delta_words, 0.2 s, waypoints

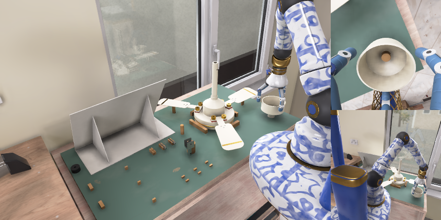R 472 624 1040, 0 100 0, 91 0 -41, 118, tips 0 -67 147, 58 33 147, -58 34 147. Base. Camera 733, -4 52 85, 100 8 0

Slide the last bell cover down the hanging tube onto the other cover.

R right 0 close 15t500510500i491495500m508496500 B500500500
